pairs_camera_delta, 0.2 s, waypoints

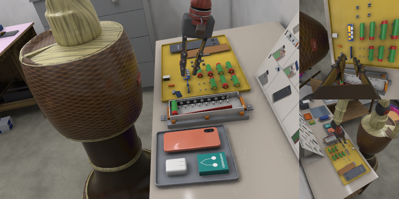R 134 -104 898, -8 81 58, 100 8 2, 27. Camera 1314, -19 -79 -58

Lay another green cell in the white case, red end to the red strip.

position x=+25 y=-35 z=+51 rotation rx=+0.9 ry=+6.5 rz=-8.8
